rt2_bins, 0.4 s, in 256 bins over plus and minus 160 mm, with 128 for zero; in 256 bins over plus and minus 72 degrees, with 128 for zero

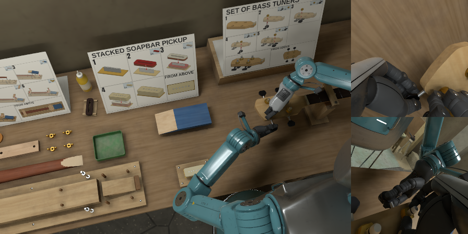R 421 -3 152, -7 11 -99, -55 83 13, 6, tips 18 33 106, 18 63 107, 7 43 66. L 372 -4 132, 18 -98 -7, -5 -8 100, 0, tips 16 -39 124, 25 -54 125, 7 -54 125. Base. Camera 55 451 1273, 36 -7 -93, -20 -98 0

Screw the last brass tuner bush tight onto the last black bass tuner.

0 128 128 128 128 128 124 255 128 128 128 128 128 128 128 129 126 128 128 128 128 128 128 254 128 128 128 128 128 128 128 128 128 128 128 128
